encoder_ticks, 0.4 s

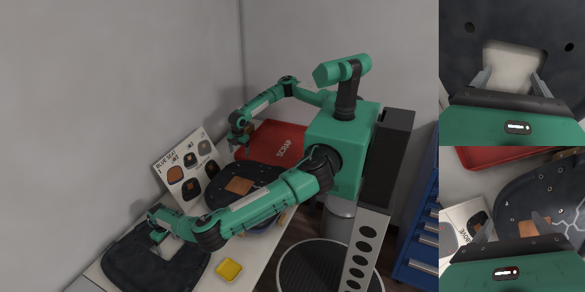R joints 89 28 -99 100 86 -81 -16, 574 -85 920, 2 -2 -100, -100 3 -2, 88. L joints 70 55 -93 69 86 -67 14, 640 496 761, 0 0 -100, 3 100 0, 88. Torso joints 643. Base. Camera -120 1047 1877, 49 -67 -56, -84 -53 -10
3060,2370,917,3181,3028,1128,1861,88,2840,2671,989,2833,3022,1284,2204,88,643,0,0,2048

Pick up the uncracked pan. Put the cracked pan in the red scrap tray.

3036,2258,898,3190,2999,1149,1981,88,2844,2674,990,2837,3022,1280,2206,88,640,0,0,2048
